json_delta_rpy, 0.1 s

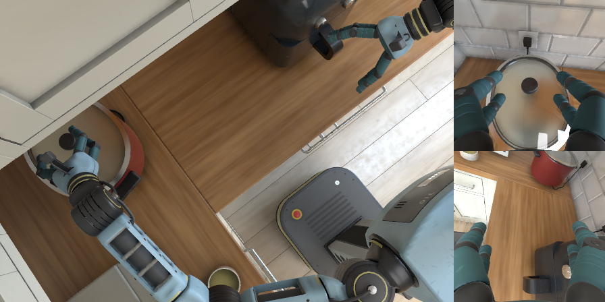R 441 -60 303, 25 74 -63, 93 1 37, 112, tips 19 -66 131, 19 66 131, -19 66 131, -19 -66 131. L 658 560 311, 82 9 -57, 12 -99 1, 71, tips 19 44 131, 19 -44 131, -19 -44 131, -19 44 131. Camera 336 348 1096, 13 -8 -99, -60 -80 -1

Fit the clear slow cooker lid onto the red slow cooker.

{"left": {"position": {"x": -1.2, "y": -0.4, "z": 1.8}}}
